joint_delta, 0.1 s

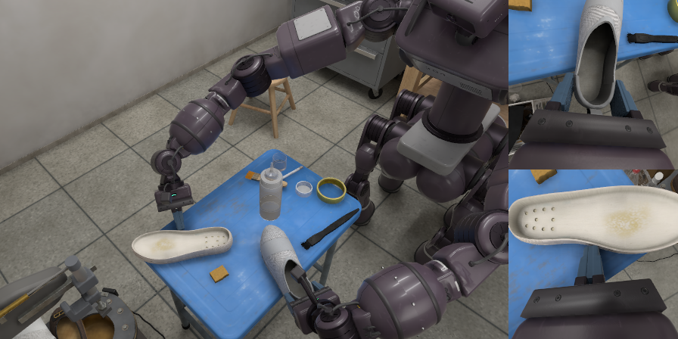R joints 97 60 -53 44 -62 54 -77, 930 -353 24, 31 56 -77, 88 -47 1, 0. L joints 109 31 -51 35 -72 83 -95, 870 30 54, -34 -67 -66, -92 39 7, 59. Torso joints 7. Camera 1227 224 894, -49 -48 -73, -70 72 0

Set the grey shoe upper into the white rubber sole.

R501499499498499500501501 L495505503519503495516490
